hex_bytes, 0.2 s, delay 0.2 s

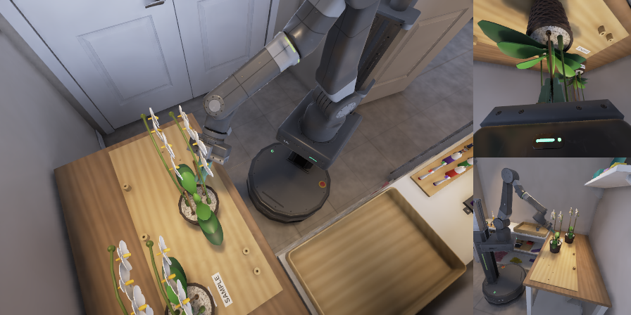R -90 625 250, -30 68 -67, 91 0 -41, 4. Base. Camera 874, 2 89 45, 100 -2 0

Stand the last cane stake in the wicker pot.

88F803873800800800FEE800800800
